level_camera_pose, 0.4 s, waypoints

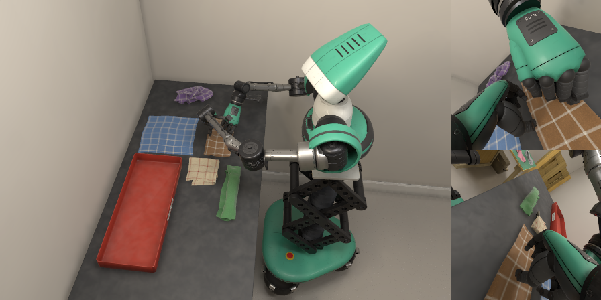R 15 1331 1349, -31 95 3, -13 -1 -99, 29, tips 15 17 124, 15 77 125, 7 44 74, -10 40 66, -21 39 59. L -72 1330 1360, -7 100 0, -12 -1 -99, 29, tips 15 -17 124, 15 -77 126, 6 -44 74, -10 -40 66, -21 -39 60. Base. Camera 2229, 0 74 68, 100 0 0
R504833587469595503487499401029t500500500i500500500m500500500r500500500l500500500 L482832590493600500488499401029t500500500i500500500m500500500r500500500l500500500 B500500500

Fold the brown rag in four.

R503840587469595504487500401029i500499500r500500499l501500500 L483839591493600499488499401029t500499500l501500499
